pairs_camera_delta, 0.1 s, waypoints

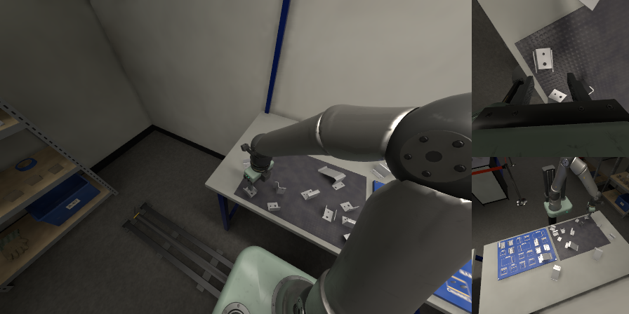R 85 108 654, 1 64 77, 76 -51 41, 58. Base. Camera 660, 0 -64 -77

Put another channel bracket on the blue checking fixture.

position x=-20 y=+4 z=+9 rotation rx=+0.1 ry=-0.2 rz=+0.2 | base forward=+0 left=+0 turn_left=+0.0
